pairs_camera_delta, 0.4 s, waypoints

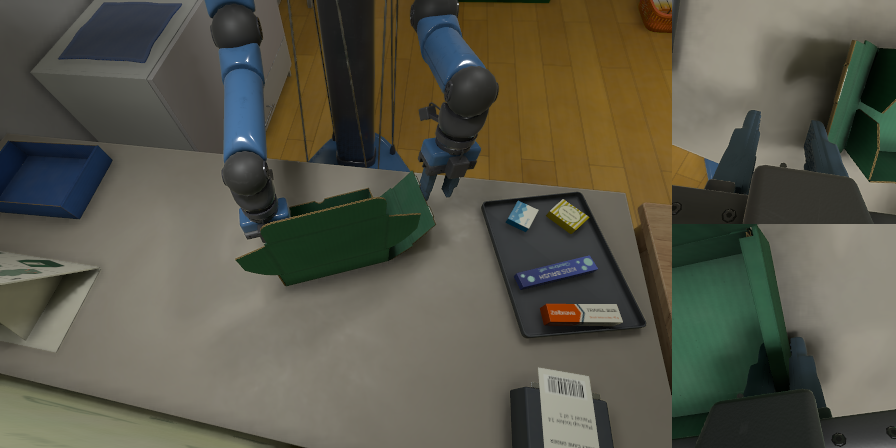R -128 46 778, 12 59 80, -97 23 -3, 13. L 207 -69 727, -2 62 78, -97 16 -16, 40. Base. Camera 719, -9 -48 -87

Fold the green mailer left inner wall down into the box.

R: position x=+0 y=+2 z=+4 rotation rx=-0.1 ry=+0.0 rz=+0.1 grip=-4 | L: position x=-42 y=+10 z=-3 rotation rx=-2.6 ry=-9.3 rz=+5.5 grip=+14 | base forward=+0 left=+0 turn_left=+0.0
